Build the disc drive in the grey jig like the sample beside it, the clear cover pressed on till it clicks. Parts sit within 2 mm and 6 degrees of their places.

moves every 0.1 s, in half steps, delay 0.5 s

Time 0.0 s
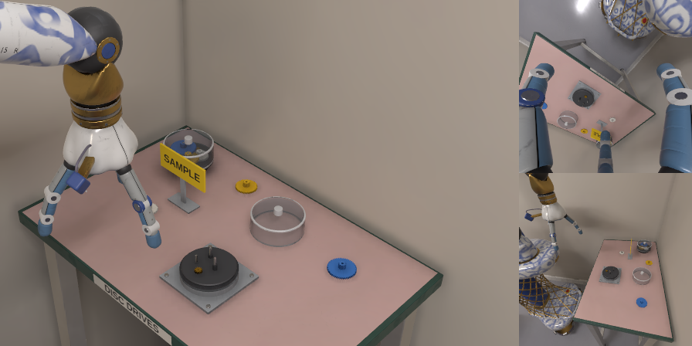C536 R452667451501600500420500560142t500418647i571541647m429541647e396581396

hold
B503499500
B509498500
B518496500
B527493500
B534491500
B539490500
B542490500
B543490500
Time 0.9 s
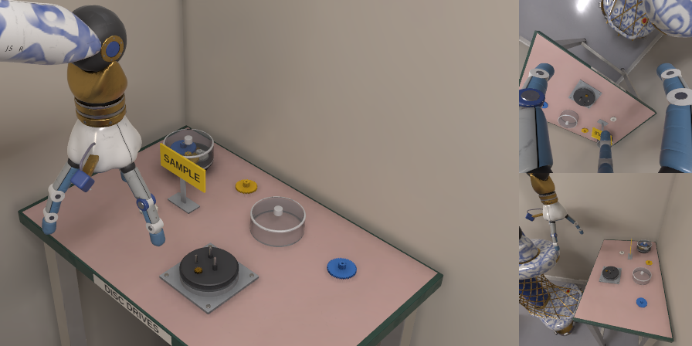C536 R454667453501600501420500560142t500418647i571541647m429541647e398581397

B543490500
B539490500
B534491499
B526493499
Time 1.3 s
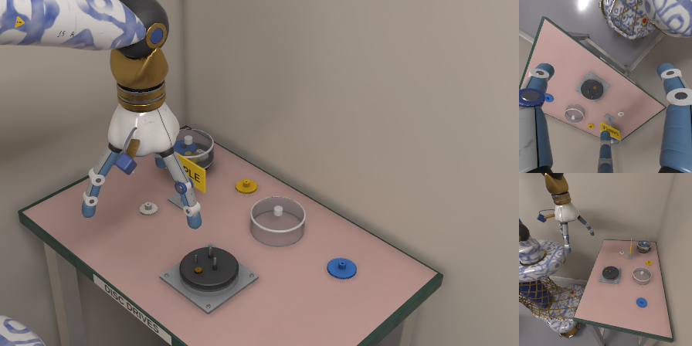C536 R466667462501600501420500560142t500418647i571541647m429541647e409581405

B518496500
B509498500
hold
hold
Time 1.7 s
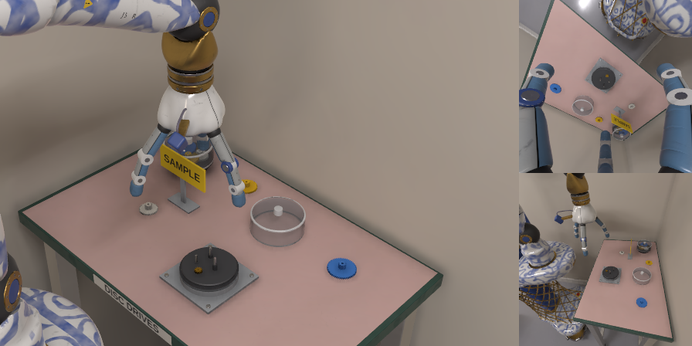C536 R480667474501600500420500560142t500418647i571541647m429541647e423581417

hold
hold
hold
R497506507t500502500i499499500m501499500
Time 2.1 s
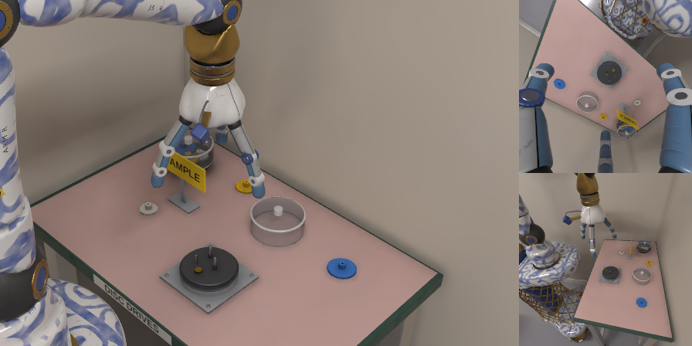C536 R485667478500600500420500561142t500418647i571541647m429541647e430581422

R490514517500498500500t500507500i494497500m506497500
R484522530500494500500t500512500i490494500m510494500
R478528536500494500500t500511500i490495500m510495500
R476534546500494500500t500508499i491495499m509495499
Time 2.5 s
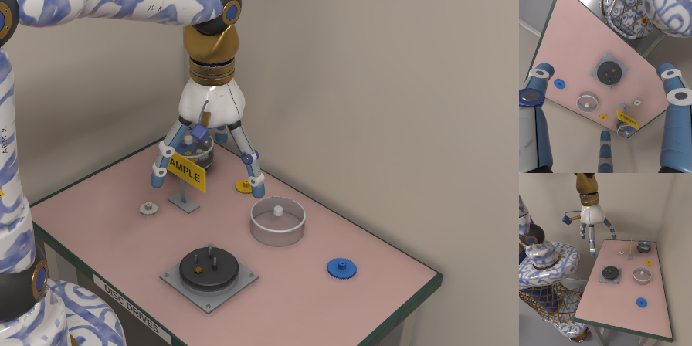C536 R485667478501600500420500561142t500418647i571541647m429541647e430581422

R471538551500494500500t500506500i491495500m509495500
R470540552500494500500t500505500i491494500m509494500
R470540552502494501500t500506500i490494500m510494500
R470540552502492501500t500507500i490494500m510494500
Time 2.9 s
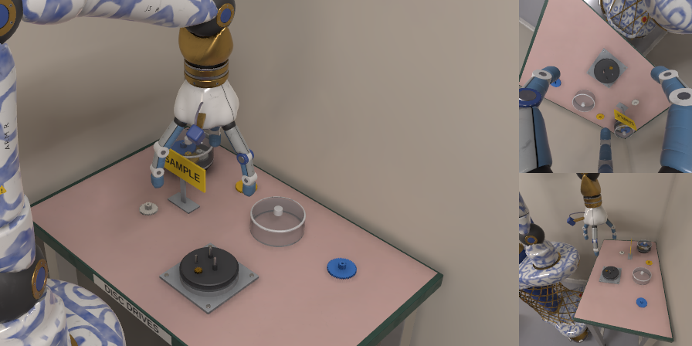C536 R483670482501600500419500559128t500428647i562536647m438536647e430581425

R470540554502492501500t500508500i490494500m510494500
R471542555500494500500t500508500i490494500m510494500
R470540552500494500500t500508500i490494500m510494500
R470540552502494501500t500508500i489494500m511494500
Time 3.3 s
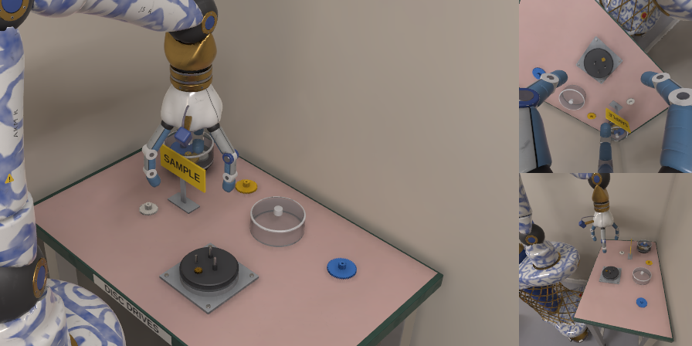C536 R477679493501600499417501555105t500436647i551530647m449530647e430582434

R470540552503494499500t500509500i489494500m511494500
R470540554503494499500t500512500i489494500m511494500
R470540554502494501500t500512500i489494500m511494500
R470540552502492501500t500512500i489494500m511494500
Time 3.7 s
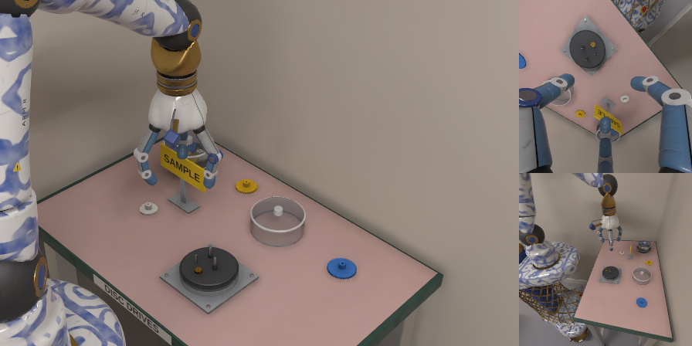C536 R470688505500600499414501551080t500446647i539522647m461522647e430585445

R472542553502492501500t500512500i490494500m510494500e489528550
R470542552500494500500t500512500i495497500m505497500
R470540552500494500500t500513500i497498500m503498500
R473546547502494501500t500504498i494496497m506496497
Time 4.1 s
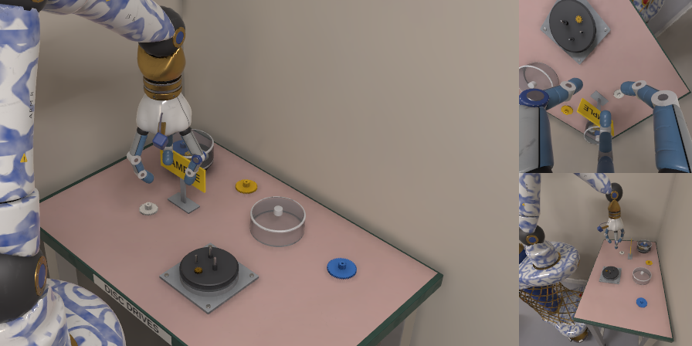C536 R464696517500600500411501547052t500459647i526515647m474515647e429589456

R478550541502494501500t500513493i480489488m520489488
R484550528503494499500t500504500i501500500m499500500
R492546516503494499500t500509498i492495496m508495496
R497534507502494501500t500515492i483491487m518491487
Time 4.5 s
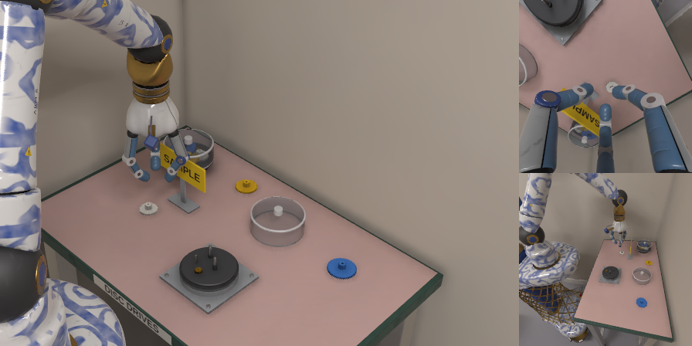C536 R457706528500600499409501542026t500474647i516510647m484510647e427596468

R499524502t500497502i506504503m494504503
hold
Ri509507505m491507505
hold
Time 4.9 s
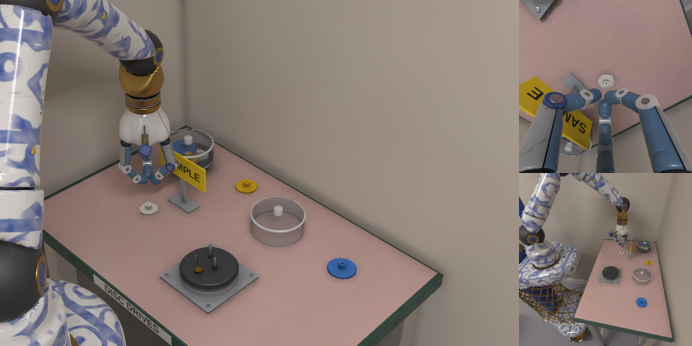C536 R453716536500600499407501538007t500485644i509504643m491504643e426603477

R500500500
R500502500
R499514502
R500528504
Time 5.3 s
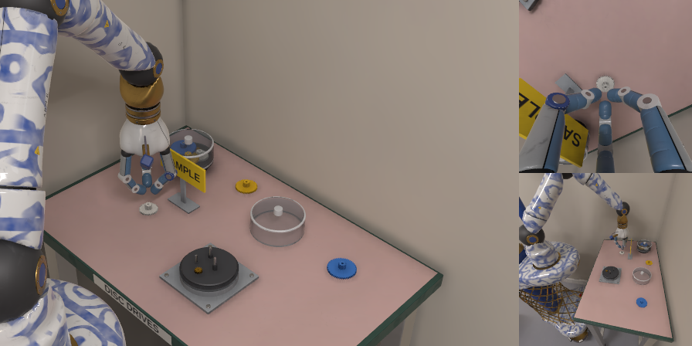C536 R453721536500600500407500536013t500484646i512507645m488507645e427606480

R500538504
R499542502
R500532500
R500520500
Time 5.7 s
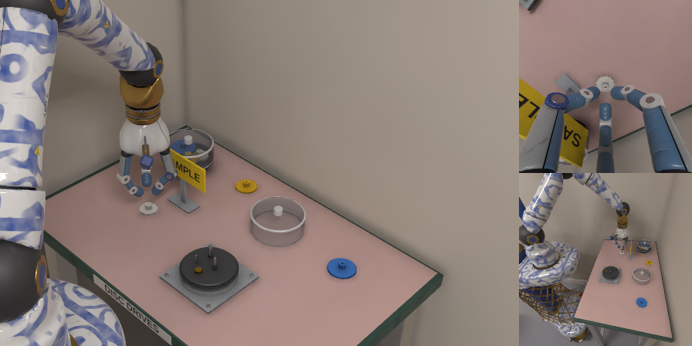C536 R453721536500600500407500536019t500482646i515509646m485509647e427606480

R500508500
hold
hold
R500500500t500502500i498499500m502499500
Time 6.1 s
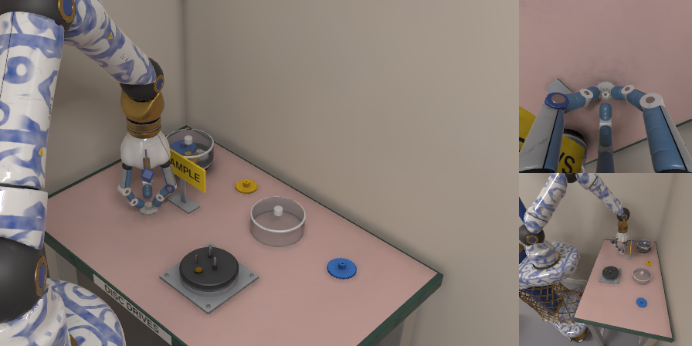C536 R453729537500600500407500536019t500482646i515509647m485509647e428610483

Rt500505500i496498500m504497500
Rm504497500
Rt500505500i496497500m505497500
Rt500505500i496497500m505498500
Rt500499500i499500500m503499500
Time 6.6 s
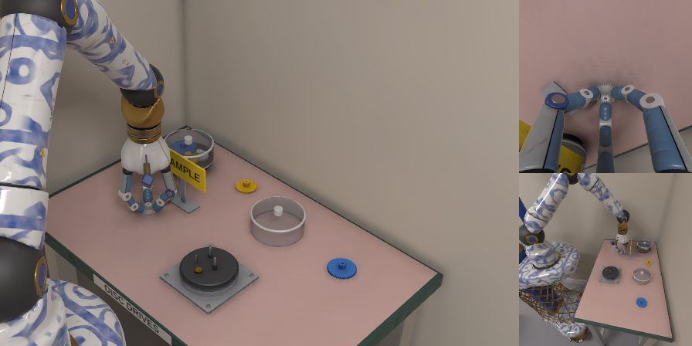C536 R453731537500600500407500536019t500482646i515509647m485509647e428611484

Rt500503498i495498497m504498497
Rt500506497i492496495m507496495
Rt500506497
Ri494496497
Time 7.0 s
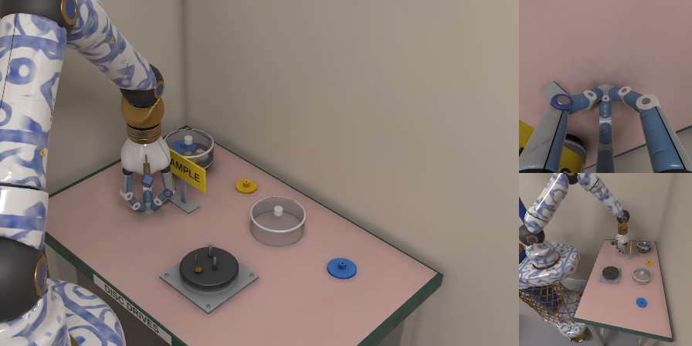C536 R453731537500600500407500536009t500488647i511506647m489506647e428611484

hold
hold
R500488500i493496496e491494496
R500472500
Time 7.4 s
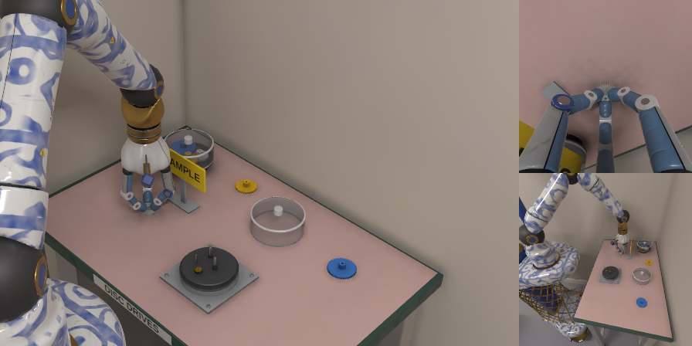C536 R453731537500600500407500536007t500488646i510506646m491505646e428611484

R500456500
R501450498
R500466500
hold
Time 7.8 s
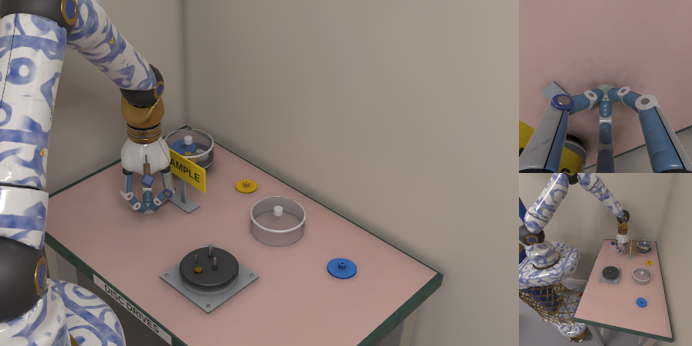C536 R453731537500600500407500536007t500488646i511506647m491505646e428611484

hold
hold
R503478495500496500500m505496498
R508458488500490500500
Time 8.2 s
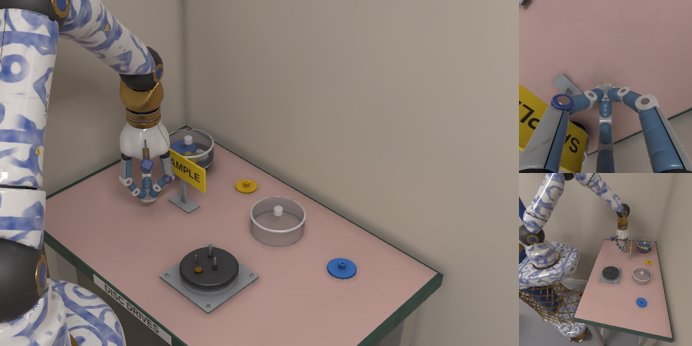C536 R453722537500600500407500536007t500488646i510506646m491505646e427607481

R522450464500486500500
R537456438500482500500
R549472417500478500500
R555490409500476500500e522466449
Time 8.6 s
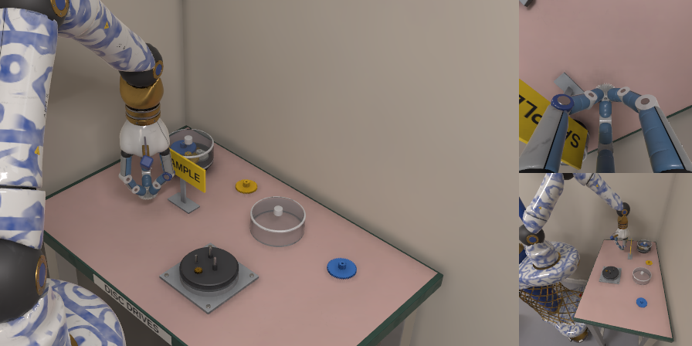C536 R453721537500600500406500535007t500488646i510506646m491505646e427607480

R557498405498476499500i494496497m506496496
R556500402498478499500
R557500403497478501500
R554502411497480501500
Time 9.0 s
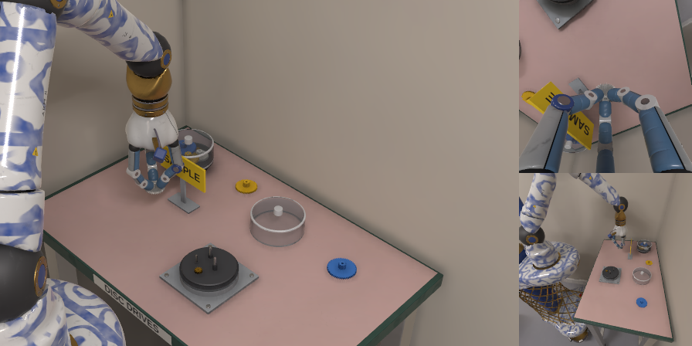C536 R458712528500600501403500524007t500488646i510506646m490505647e429599472

R539514432498484499500
R523528456500488500500
R511528481
R504520495
